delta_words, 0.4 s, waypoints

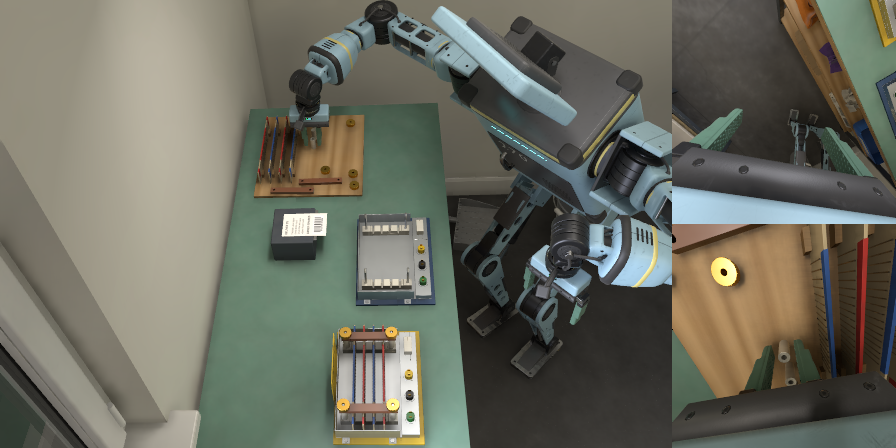R -169 1407 1535, 0 100 0, -100 0 4, 29. L 365 1244 828, 0 100 1, -65 0 76, 110. Base. Camera 1445, -5 76 65, 100 7 0

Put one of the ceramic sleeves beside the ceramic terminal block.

R right 0 close 29 B500500500
